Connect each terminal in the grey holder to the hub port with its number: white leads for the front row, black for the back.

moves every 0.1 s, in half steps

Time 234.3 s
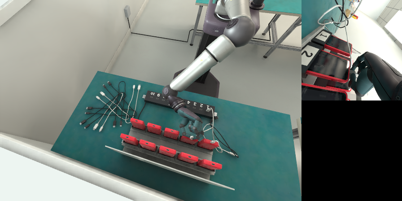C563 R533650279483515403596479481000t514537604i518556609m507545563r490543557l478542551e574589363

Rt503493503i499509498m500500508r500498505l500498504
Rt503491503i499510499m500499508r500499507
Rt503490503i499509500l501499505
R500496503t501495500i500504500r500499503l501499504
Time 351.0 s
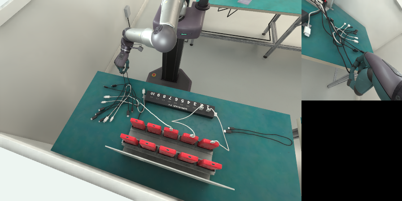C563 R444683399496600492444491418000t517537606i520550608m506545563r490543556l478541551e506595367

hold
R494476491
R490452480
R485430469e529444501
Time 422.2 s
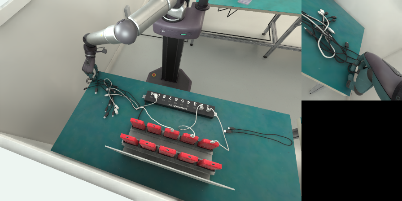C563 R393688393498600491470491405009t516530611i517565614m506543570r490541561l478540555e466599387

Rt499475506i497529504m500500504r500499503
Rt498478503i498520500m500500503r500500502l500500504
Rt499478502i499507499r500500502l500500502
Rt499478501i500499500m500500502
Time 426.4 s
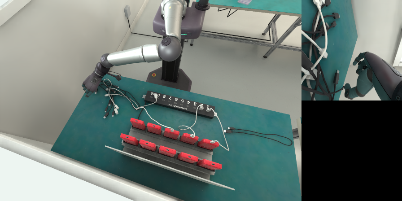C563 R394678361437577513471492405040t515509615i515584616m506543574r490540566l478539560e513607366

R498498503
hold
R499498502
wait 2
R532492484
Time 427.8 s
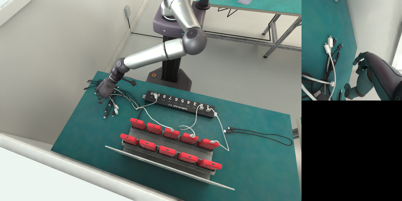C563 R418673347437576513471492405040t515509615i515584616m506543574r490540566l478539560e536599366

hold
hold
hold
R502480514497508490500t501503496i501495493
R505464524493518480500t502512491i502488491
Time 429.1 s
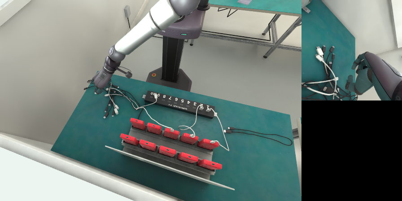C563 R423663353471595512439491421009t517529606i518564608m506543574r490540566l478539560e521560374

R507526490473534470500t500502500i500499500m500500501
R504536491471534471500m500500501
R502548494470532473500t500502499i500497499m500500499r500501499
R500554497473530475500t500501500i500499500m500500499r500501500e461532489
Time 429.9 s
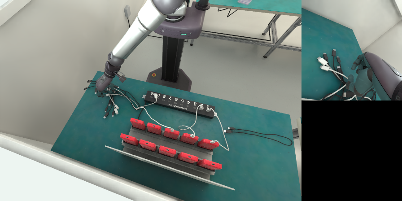C563 R425673350494600494418492443006t517531607i518562608m506543574r490540566l479539560e509560375

hold
hold
R502528504
R503554502
R503568502
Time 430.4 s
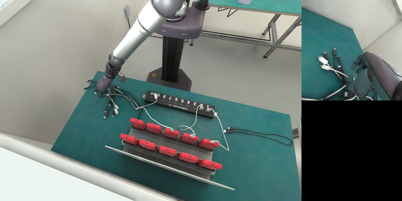C563 R425676350494600494418492443007t517531607i518563608m506543574r490540566l479539560e509563373

R503562502499500502500
R502542504
hold
hold
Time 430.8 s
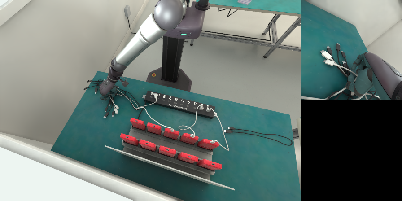C563 R426684351494600494418491443007t517531607i518563608m506543574r490540566l479539560e510571370

Rt500505500i500495500
hold
Ri501495500
Ri501495500
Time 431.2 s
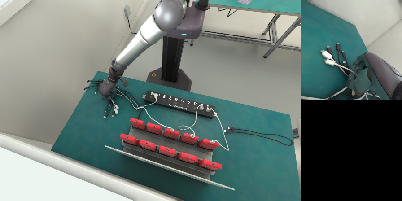C563 R426685350494600494418491443000t517536607i518558608m506543574r490540566l479539560e510572370

Rt500501500i501495500
Rt500501500i500495500
Rt500497500i500495499
Ri500495499
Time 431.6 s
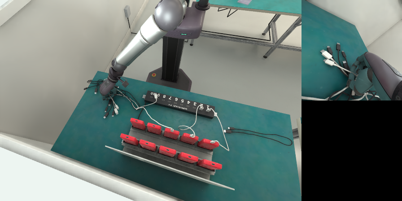C563 R426685350494600494418491443000t517536607i519553608m506543574r490540566l479539560e510572370

Ri501495498
Rt500503499i500498499
Rt501508497i501496497m500500497r500500498l500500498
Rt501511495i502493494r500500497l500500497
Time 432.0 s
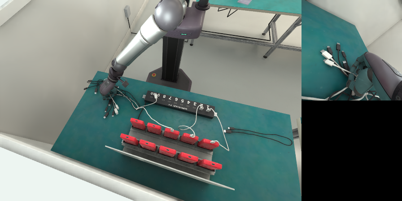C563 R426685350494600494418491443000t518536606i519550608m506543574r490540566l479539559e510572370

Rt501510495i502492494m500500497
Rt501509496i502492495m500500497r500500497l501500497
Rm500500497r500500497
Rm500500497l501501498
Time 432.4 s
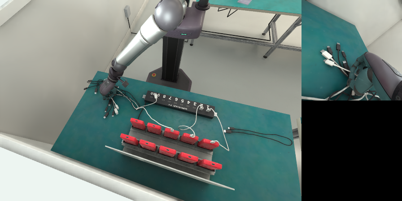C563 R426685351494600494418491443000t518539605i520549606m507544569r490540561l479539555e510572370

Rt501509496i502492495m500500497r500500497l500500498
Rm500500497l500500498
Rm500500497r500501497l500500498
R499498502500502500500m500500497l500501498
R495492504500510500500r500501498
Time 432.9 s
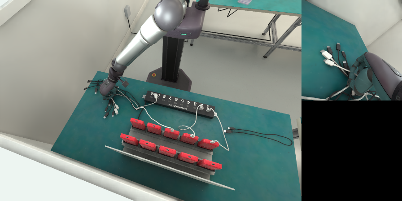C563 R426685351494600494418491443000t518539605i520549607m507544565r490541558l479540552e510572370

R490484507500520500500m500501498r499501498l500501499
R487478511500526500500l500501499
R486478512500530500500r499501499
R490482510r500502499l500501499
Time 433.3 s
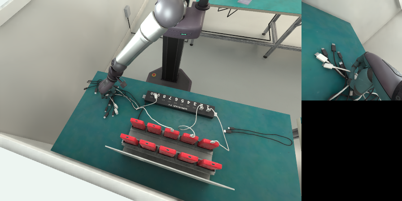C563 R424682352493600494412491453000t518539605i520549607m507545563r490542556l478541551e510569371

R492490507500514500500l500501500
hold
hold
hold
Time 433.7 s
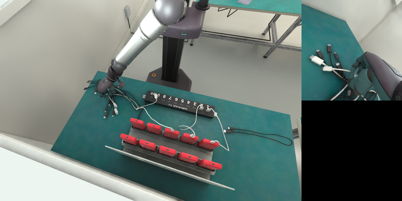C563 R423681352493600495410491458000t518539605i520549607m507545563r490543556l478542551e510568371

hold
hold
hold
hold
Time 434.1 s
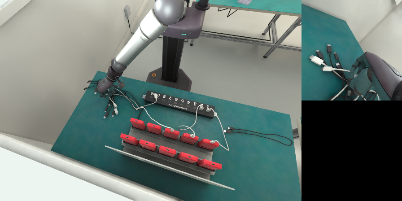C563 R423681352493600495410491458000t518539605i520549607m507545563r490543556l478542551e510568371

hold
hold
hold
hold
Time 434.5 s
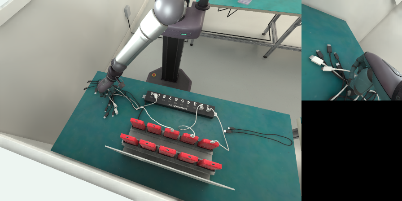C563 R423681352493600495410491458000t518539605i520549607m507545563r490543556l478542551e510568371

hold
R496496505500514500500
R492492507500530500500
R487490508500544500500
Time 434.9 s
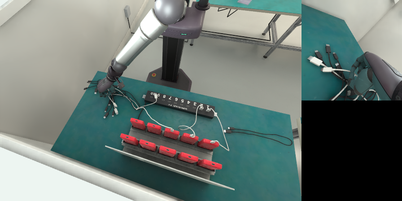C563 R422681353492600495408491463000t518539605i520549607m507545563r490543556l478542551e510567371

R486488509500550500500
R484490508500550500500
R484490508500550500500
R481492509500552500500
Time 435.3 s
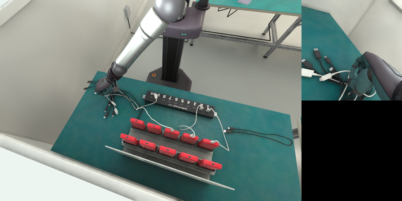C563 R420680354491600497401491487000t517539605i520549607m507545563r490543556l478542551e510566372

R481492509500552500500e482500504
R480494510500552500500e478504503
R479496512500552500500
R476498512500552500500
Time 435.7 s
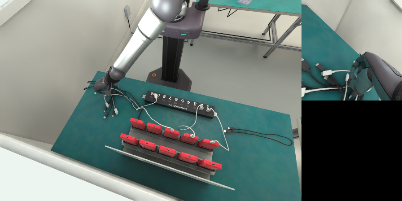C563 R417679355491600499401491515000t517539605i520549607m507545563r490543556l478542551e508566373

R477502511500550500500
R476504512501550498500
R476506512501550498500
R479506512501552498500
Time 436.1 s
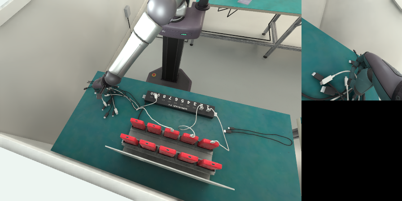C563 R413679356491600502409491540000t517539605i520549607m507545563r490543556l478542551e503569372

R480508510502552501500
R482510511502552501500
R483512510500552500500
R484514511500550500500
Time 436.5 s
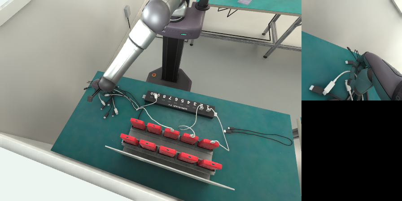C563 R410681358492600505423491563000t517539605i520549607m507545563r490543556l478542551e498575372

R486516512500550500500
R486516512500550500500
R486516512500548500500
R490512510500536500500
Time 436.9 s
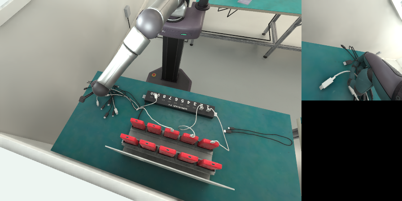C563 R408683360493600507442490581000t517539605i520549607m507545563r490543556l478542551e492583372

hold
hold
R500500503
hold
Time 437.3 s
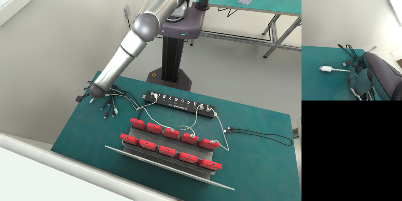C563 R408684360494600508450490586000t517539605i520549607m507545563r490543556l478542551e489586373

hold
hold
hold
hold
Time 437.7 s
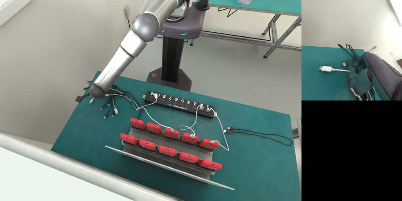C563 R408684360494600508450490586000t517539605i520549607m507545563r490543556l478542551e489586373

hold
hold
hold
hold
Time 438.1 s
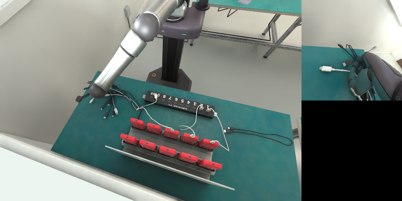C563 R408684360494600508450490586000t517539605i520549607m507545563r490543556l478542551e489586373

hold
hold
hold
R500512500
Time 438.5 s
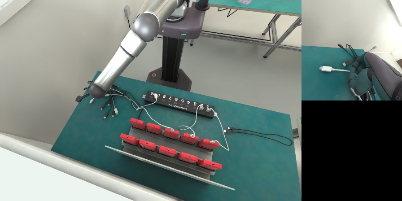C563 R408684360494600508450490586000t517539605i520549607m507545563r490543556l478542551e489586373

R500524500
R500526503t501503498i501499498m500500502r500499502l500499501
Rt500494500i498511501m500500504r500498505l501498505
R500506503t500489500i498517501m500498508r500496507
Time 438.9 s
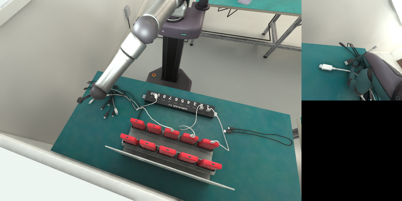C563 R407688360494600508450490586000t518538605i520552606m507545565r490542558l478541553e489588373

Rt500487502i497519501m500499509r500498507
Rt499489502l500500502
Rt499495501i499505500r500501503l500500502
Rt500498500
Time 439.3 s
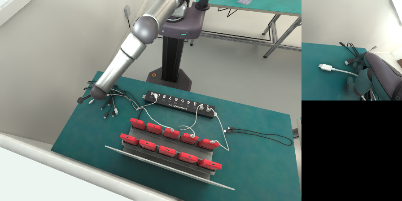C563 R407688360494600508450490586017t517524607i517570608m507544574r490540565l478540557e488588373

R502496501r500500501l500500502
R502484501
R502464501
R500428500l501499501
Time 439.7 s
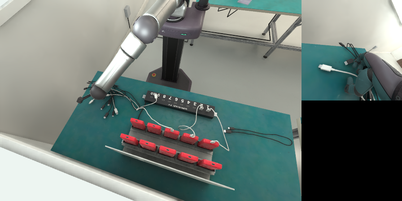C563 R408686360494600508450490586018t517524607i517570608m507544574r490540566l478540559e489587373

R500402503
R499412502
R500442503
hold
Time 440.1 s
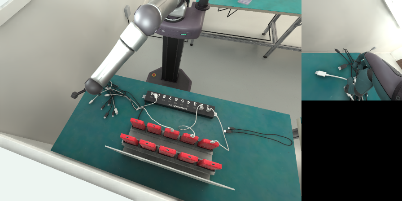C563 R407674360494600507450491586018t517524607i517570608m507544574r490540566l479539559e491578374

hold
hold
hold
R513472519500514500500t500505500i500495500
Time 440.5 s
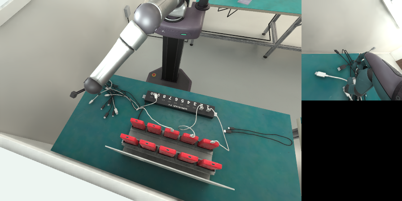C563 R407673360494600508450490586018t517524607i517570608m507544574r490540566l479539559e491578374

R523448532498528499500
R540440527498540499500t500503500i500498500
R548454508498548499500t500501499i500499499
R552492484500550500500t500501500i500499500
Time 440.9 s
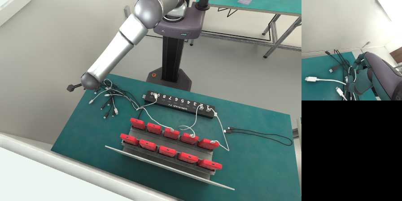C563 R412666363495600508465491593011t517528606i517566607m507544574r490540566l479539559e492573375

R548528466501552498500t500500499i500497499
R539564464501550498500t500501500i500499500
R528584469501544498500t500503499i500497499r500500499l500500499
R517570483500532500500t500499501i500501501r499500500l500500501
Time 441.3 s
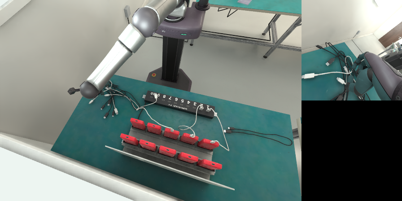C563 R418672358498600509490491599009t517530606i518564607m507544574r490540566l479539559e488583374

Rt500500501i500501501r500500501l500500501
Ri500501501r500500501
R503506500498502499500
R502502501
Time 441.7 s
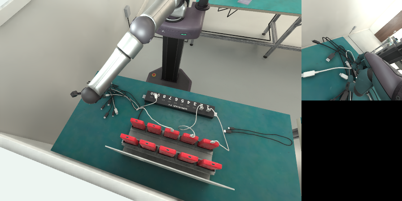C563 R419678357498600509498491600009t517530607i518565608m507544574r490540567l479539560e485589374

Rr500500499
R500502503t500498500i499501500
R499526502500498500500
R499550502499494502500i500501500
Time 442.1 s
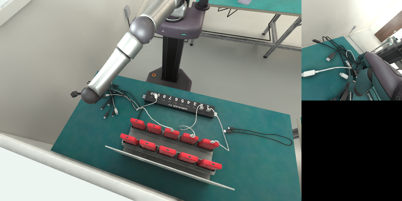C563 R419678357499600509498491600011t517528607i517565608m507544574r490540566l479539560e485590374

R499564502
R499558502
R500540500
hold
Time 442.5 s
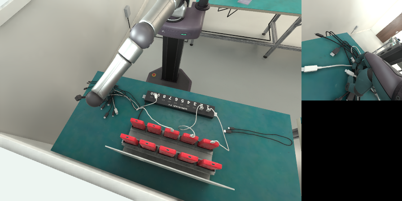C563 R419687357498600509495491599011t517528607i518566608m507544574r490540566l479539560e484596374

R502508501
Rt500505500i500495500
hold
Ri500495500
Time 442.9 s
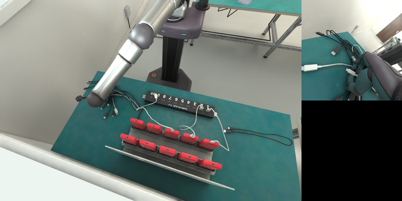C563 R419688357498600509495491600007t517531607i518563608m507544574r490540566l479539560e484597375

Ri501495500
Ri501495500
Rt500502500i501495500
Rt500500499i500499499
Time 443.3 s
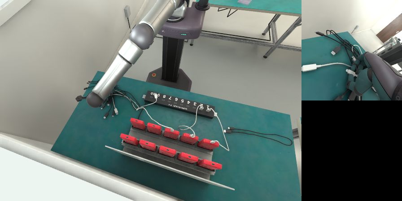C563 R419689357498600509495491600003t517533607i519558609m507544574r490540566l479539560e484597375

Rt501503498i501496498l500500499
Rt501507496i501492496m500500497r500500497l500500497
Rt501510495i502490495l501500497
Rm500500497r500500497
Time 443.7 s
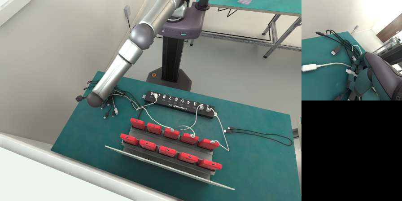C563 R419689357498600509495491600001t518534606i519557608m507544571r490540564l479539558e484597374

Ri502490495m500500497r500500497l501501497
Rm500500497
Rm500500497r500500497l500500498
Rt501510495m500500497r500500497l500500498
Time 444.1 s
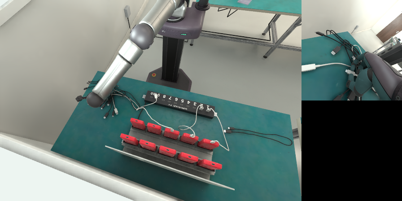C563 R419688357498600509495491600001t518534606i521556608m507544568r490540561l479540555e484597374

hold
Rm500500497r500501498l500501498
hold
hold
Ri500490494m500501498r500501499l500501499
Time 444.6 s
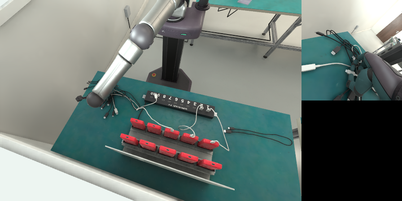C563 R419688357498600509495491600001t518534607i521556608m507544564r490541558l478541552e484597374

R502498501500498500500
R503492500500484500500
R505486496500470500500r499501499l500500499
R506480495500456500500
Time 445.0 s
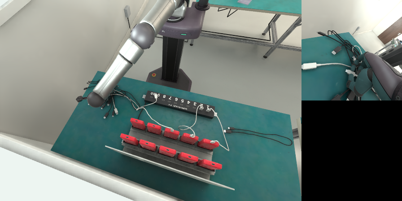C563 R419688356497600508490491599002t517534607i519556608m507545563r490541557l478542551e486595374

R507476490500450500500
R508476489500448500500
R509476484500448500500
R511480481500448500500
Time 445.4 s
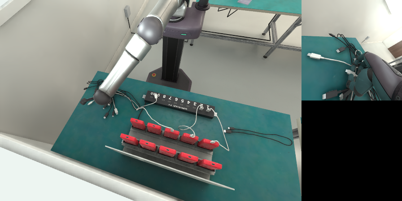C563 R420685355496600507464492593002t517534607i519556608m507545563r490542556l478541551e494587371

R515482476500448500500
R517484470500448500500
R519486464500448500500
R521488461500448500500
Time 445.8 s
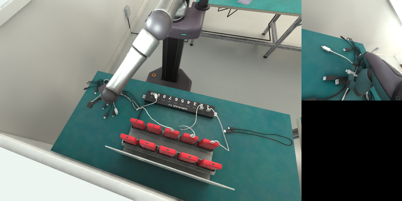C563 R422682350494600506441492580002t517534607i519557608m507545563r490542556l478541551e502581369

R524490458500448500500
R526492457500448500500
R529496457497448500500
R533496462497448500500e540472500
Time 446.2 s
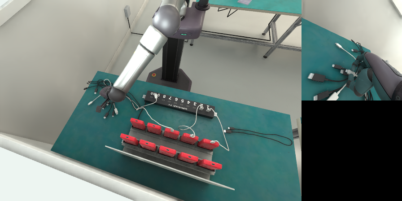C563 R426681343493600504421492561002t517534607i519557608m507545563r490542556l478541551e509577369

R535500466498448499500e540472502
R540500470500448500500e540472502
R542502474500448500500
R544504478500448500500
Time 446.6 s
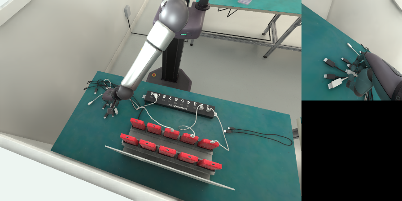C563 R431681338492600502408492537002t517534607i519557608m507545563r490542556l478541551e515573369

R544506480500448500500
R543508485499448502500
R543510489499448502500
R540512492497448500500
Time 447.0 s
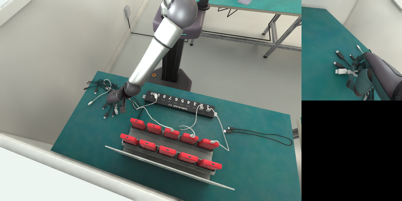C563 R438683335492600500401492511002t517534607i519557608m507545563r490542556l478541551e521570369

R540516497498448499500
R540518500498448499500
R538520503500448500500
R539522504500448500500
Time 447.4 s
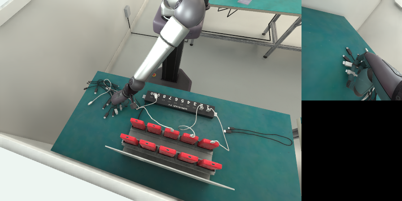C563 R444685334493600497402492484002t517534607i519557608m507545563r490542556l478541551e527570369

R535522506500450500500
R528516506498462499500
hold
hold
